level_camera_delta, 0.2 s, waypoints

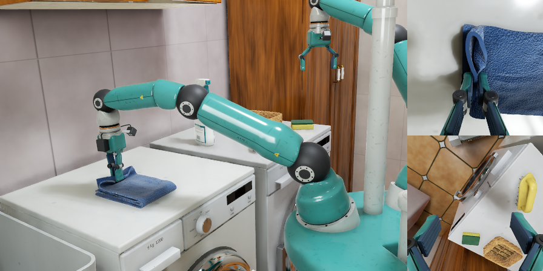R 395 170 1439, 0 100 0, -100 0 -4, 96. L -290 430 1171, 4 100 -3, 83 -5 -55, 6. Camera 469, -1 26 97, 100 5 0

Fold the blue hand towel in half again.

R500500500499498500500 L500499500500500501499
